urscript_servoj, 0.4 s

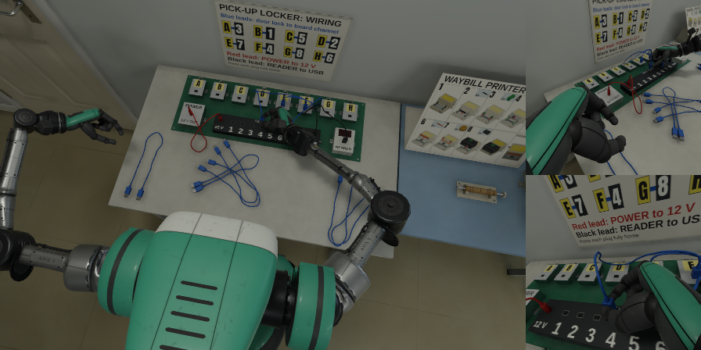R joints 95 38 -106 90 41 -15 113, 633 2 80, 8 77 -63, 100 -8 2, 1, tips 17 36 123, 16 59 125, 7 45 62, -10 43 56, -22 42 51. L joints 77 98 -65 88 143 -74 -26, 424 431 215, -19 -58 -79, -92 38 -5, 9, tips 15 -29 124, 15 -64 126, 7 -43 74, -10 -40 66, -21 -39 59. Torso joints 209. Base. Camera 98 -89 1061, 31 6 -95, 17 -98 0
servoj([1.6579, 0.6669, -1.8512, 1.5721, 0.7222, -0.2631, 1.9679]) # right
rq_move(253) # right
set_thumb([0.017, 0.036, 0.123]) # right
set_index([0.016, 0.059, 0.125]) # right
set_middle([0.007, 0.045, 0.062]) # right
set_ring([-0.010, 0.043, 0.056]) # right
set_little([-0.022, 0.042, 0.051]) # right
servoj([1.3447, 1.7094, -1.1428, 1.5422, 2.5034, -1.2975, -0.4472]) # left
rq_move(231) # left
set_thumb([0.015, -0.029, 0.124]) # left
set_index([0.015, -0.064, 0.126]) # left
set_middle([0.007, -0.043, 0.074]) # left
set_ring([-0.010, -0.040, 0.066]) # left
set_little([-0.021, -0.039, 0.059]) # left
set_torso([0.209])
set_base([0.000, 0.000, 0.0000])

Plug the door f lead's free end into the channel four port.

servoj([1.6271, 0.6732, -1.8268, 1.5666, 0.6848, -0.2429, 1.9651]) # right
rq_move(255) # right
set_thumb([0.018, 0.045, 0.120]) # right
set_index([0.016, 0.050, 0.122]) # right
set_middle([0.007, 0.044, 0.063]) # right
set_ring([-0.010, 0.042, 0.056]) # right
set_little([-0.021, 0.042, 0.052]) # right
rq_move(230) # left
set_index([0.016, -0.064, 0.126]) # left
